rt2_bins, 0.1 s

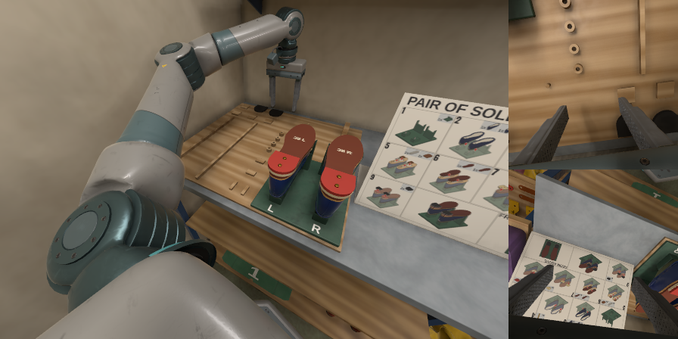R 413 -219 259, 48 26 -84, -47 88 0, 128. L 700 439 121, 14 3 -99, -24 97 -1, 83. Base. Camera 115 56 413, 53 49 -69, 68 -73 0

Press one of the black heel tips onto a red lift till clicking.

0 128 128 128 128 128 128 0 139 141 122 128 128 128 90 128 128 128
